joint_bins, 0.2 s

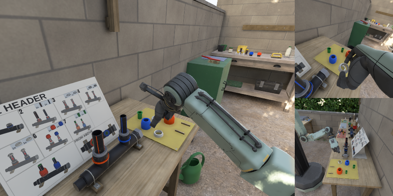R joints -5 7 113 -30 -88 73, 625 -45 122, 35 13 -93, 37 -93 1, 19, tips 22 29 129, 23 82 130, 8 53 82, -13 49 73. Torso joints 730. Base. Camera 287 359 475, 63 -65 -43, -71 -70 2

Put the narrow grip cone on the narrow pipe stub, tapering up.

120 141 132 132 116 116 35 128 128 128 128 128 128 128 128 128 128 128 128 128 128 128 128
